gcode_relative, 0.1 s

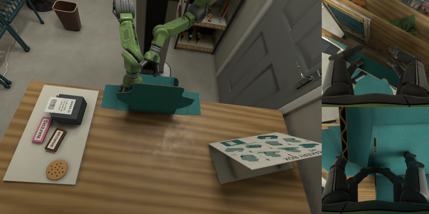R 577 -81 839, 22 1 -98, -2 100 1, 126, tips 19 -77 147, 18 73 147, -18 6 139, -18 -7 139. L 427 -23 822, 73 -23 -64, -10 89 -44, 60, tips 18 38 147, 18 -37 147, -18 -36 147, -18 37 146. Base. Camera 1019 -14 1637, -44 10 -89, -5 99 13

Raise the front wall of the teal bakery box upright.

T1 G91 G1 X-0.1 Y-0.1 Z0.9 A0.0 B0.8 C-0.1 S118.6
T2 G91 G1 X8.7 Y0.7 Z5.0 A-0.1 B0.5 C-0.1 S59.8
T2 M100 (middle) 0.0 -1.2 -0.1
